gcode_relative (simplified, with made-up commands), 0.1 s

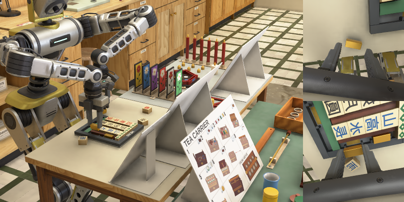R 386 -112 64, -1 1 -100, 100 10 -1, 35. L 260 76 56, 0 0 -100, -27 -96 0, 47. Base. Camera 1509 -1317 879, -53 75 -40, 82 58 0

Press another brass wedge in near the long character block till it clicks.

T1 G91 G1 X-0.5 Y0.2 Z-6.1 A0.0 B0.0 C0.0 S27.3
T2 G91 G1 X0.0 Y0.0 Z-8.0
